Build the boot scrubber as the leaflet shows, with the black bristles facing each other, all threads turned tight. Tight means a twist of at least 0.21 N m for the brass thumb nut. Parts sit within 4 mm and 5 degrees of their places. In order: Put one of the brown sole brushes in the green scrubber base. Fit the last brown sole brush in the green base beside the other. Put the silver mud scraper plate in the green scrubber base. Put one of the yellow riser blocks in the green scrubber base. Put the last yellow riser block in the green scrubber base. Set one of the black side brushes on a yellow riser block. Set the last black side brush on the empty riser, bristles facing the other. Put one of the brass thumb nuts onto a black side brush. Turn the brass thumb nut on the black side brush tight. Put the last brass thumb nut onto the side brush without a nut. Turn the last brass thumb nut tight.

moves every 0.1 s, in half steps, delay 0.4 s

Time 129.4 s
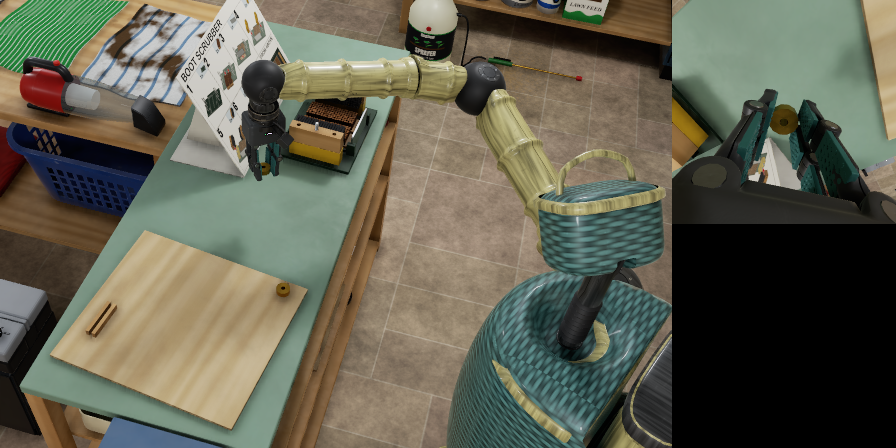C549 R476822572499600500410499457026e591786598

R545496600501506499500
R545496600501506499500e541510512
R544498598501506501500e538512512
R545500603501508501500e537510511
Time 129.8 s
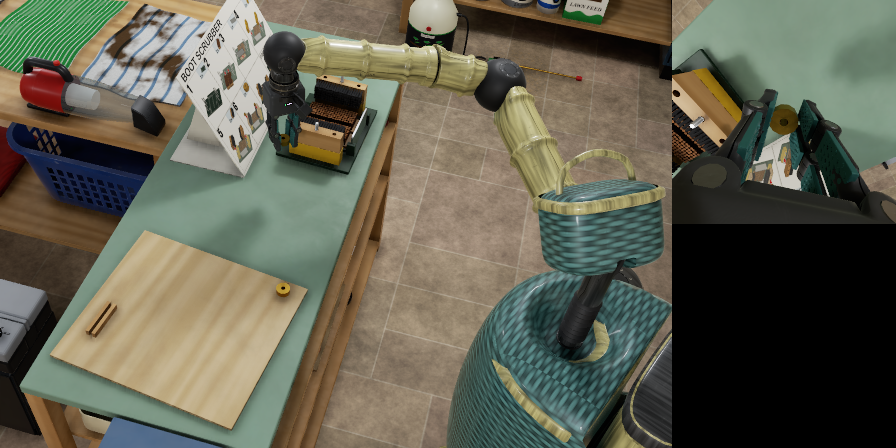C549 R487821597500600500408500462026e606787604

R545498600501506499500
R544498598501506499500
R544498598503506500500
R547498598503506500500
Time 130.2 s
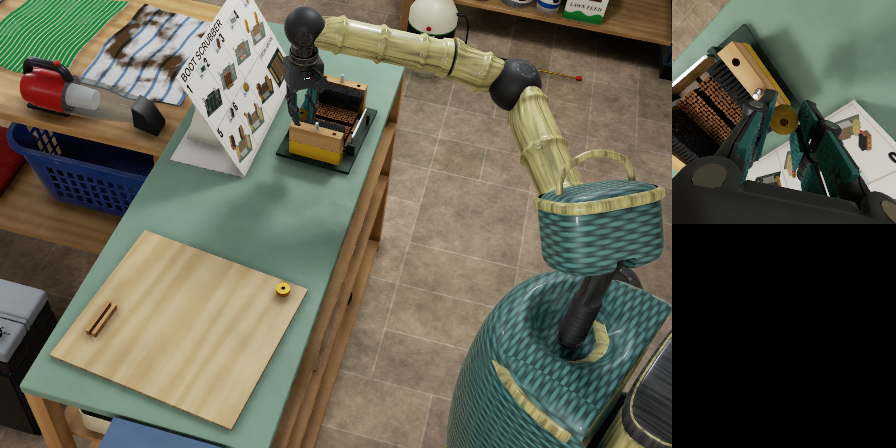C549 R496820616500600499406500465026e612788606

R545496600501506499500
R543496597500506500500
R538498584503506500500
R532500570503504500500e500504500
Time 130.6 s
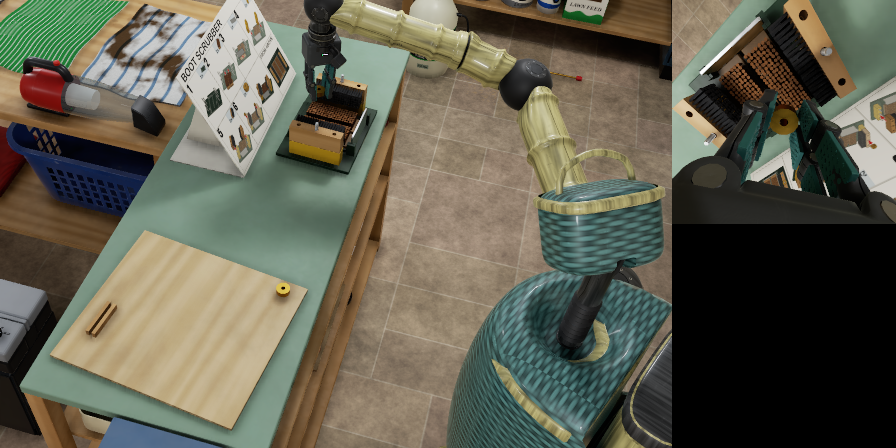C549 R505820638500600500405500470026e618789607

R519506546e496510501
R507514524501502499500
R502510507
R500502500
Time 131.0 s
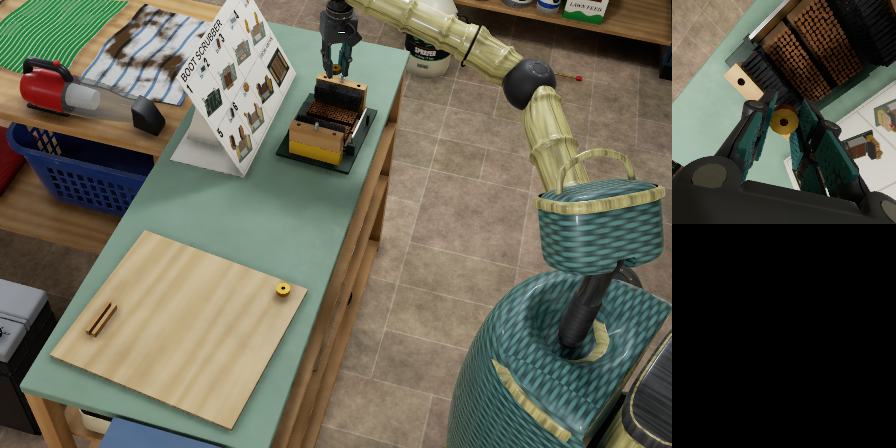C549 R516820661500600499403500475026e620789607

R500498497501500501500
hold
hold
hold
